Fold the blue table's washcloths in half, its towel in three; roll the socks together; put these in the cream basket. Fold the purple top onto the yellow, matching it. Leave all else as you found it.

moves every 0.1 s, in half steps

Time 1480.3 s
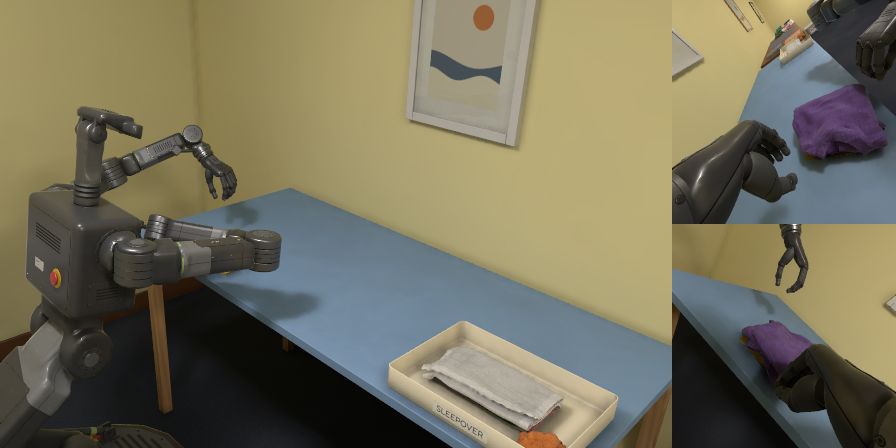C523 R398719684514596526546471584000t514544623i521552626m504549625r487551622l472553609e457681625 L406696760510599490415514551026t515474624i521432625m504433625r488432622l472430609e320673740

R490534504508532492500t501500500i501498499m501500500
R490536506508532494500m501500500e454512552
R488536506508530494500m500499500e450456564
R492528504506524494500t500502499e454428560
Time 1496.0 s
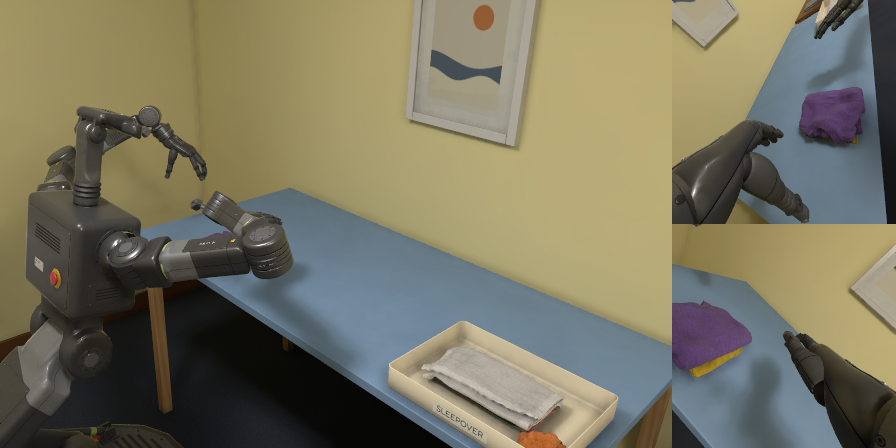C523 R445695664512597522548474584030t555604575i527643596m504654602r482645597l460623585e467652563 L378678755502600499400502507096t515512623i521394624m504394626r487393621l472396602e289665738

L464488486502486502500
L466488486502486504500
L478492490
hold
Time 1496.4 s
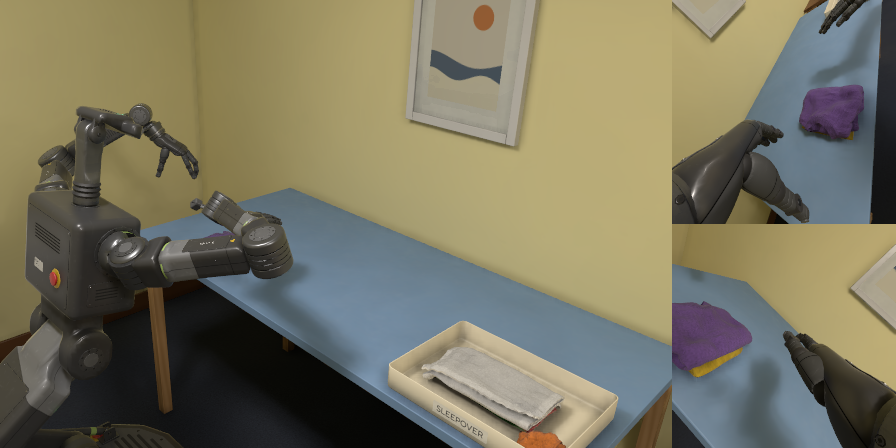C523 R445695664513597522548474584030t555604575i527643596m504654602r482645597l460623585e467652563 L372676753500600501400500500096t515512623i521394624m504394626r487393621l472396602e283665736

L500498498500500500500
hold
hold
hold
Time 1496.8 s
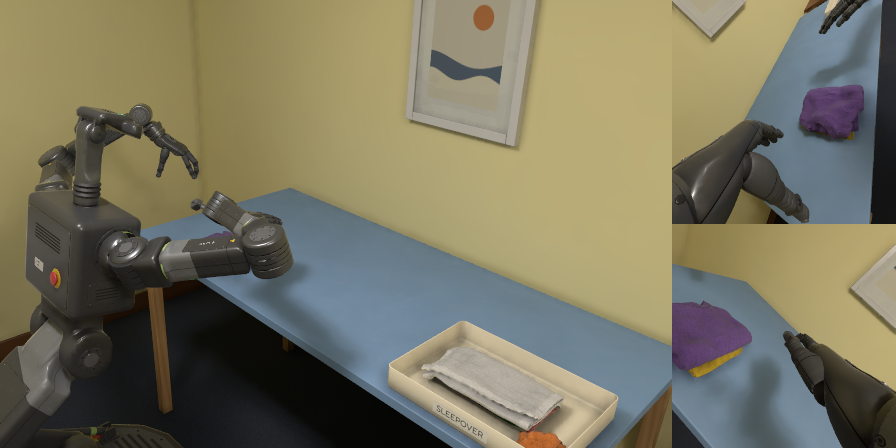C523 R445695664512597522548474584030t555604575i527643596m504654602r482645597l460623585e467652563 L372676753500600500400500500096t515512623i521394624m504394626r487393621l472396602e283665736

hold
hold
hold
hold
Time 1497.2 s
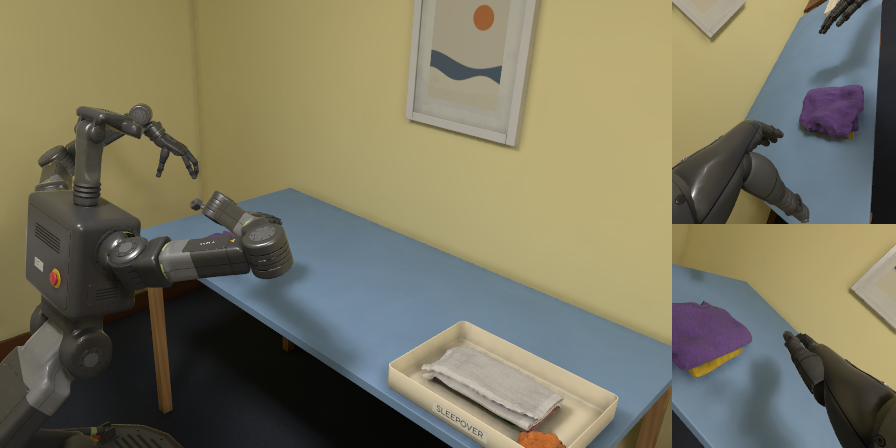C523 R445695664513597522548474584030t555604575i527643596m504654602r482645597l460623585e467652563 L372676753500600500400500500096t515512623i521394624m504394626r487393621l472396602e283665736

hold
hold
hold
hold
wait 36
done
